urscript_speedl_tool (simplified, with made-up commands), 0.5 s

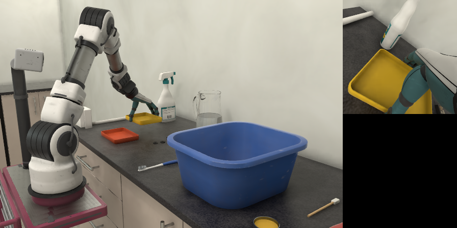R -143 381 1538, 2 100 2, 83 -3 56, 96, tips 16 -20 119, 21 113 121, 4 111 124, -12 111 119. Camera 445, 0 23 97, 100 2 0

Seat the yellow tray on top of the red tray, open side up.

speedl(in_tool([-0.049, -0.229, -0.005, 0.01, -0.01, 0.02]), a=5)
rq_move(0)
set_thumb([0.000, 0.000, 0.000])
set_index([0.000, 0.000, 0.000])
set_middle([0.000, 0.000, 0.000])
set_ring([0.000, 0.000, 0.000])
